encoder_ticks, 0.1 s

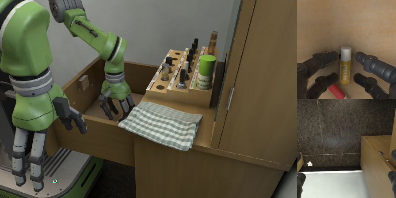R joints 24 -17 72 57 122 146 8, 454 -362 212, 0 0 -100, 0 100 0, 126, tips 19 -74 146, 18 74 147, -18 74 146, -18 -74 147. L joints -33 -9 52 43 32 -104 58, 431 -29 39, 0 0 -100, -99 13 0, 22, tips 19 19 146, 18 -19 147, -18 -19 146, -18 19 146. Torso joints 611. Base. Camera 725 -613 564, -24 78 -57, 95 30 1
2318,1860,2862,2694,3432,3709,2137,126,19,-74,146,18,74,147,-18,74,146,-18,-74,147,1673,1944,2645,2533,2418,866,2710,22,19,19,146,18,-19,147,-18,-19,146,-18,19,146,611,0,0,2048

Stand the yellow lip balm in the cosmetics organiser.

2318,1860,2862,2694,3431,3709,2137,126,18,-74,146,18,74,146,-18,74,146,-18,-74,146,1674,1962,2619,2521,2405,895,2694,22,19,18,146,18,-20,147,-18,-19,146,-18,19,146,611,0,0,2048
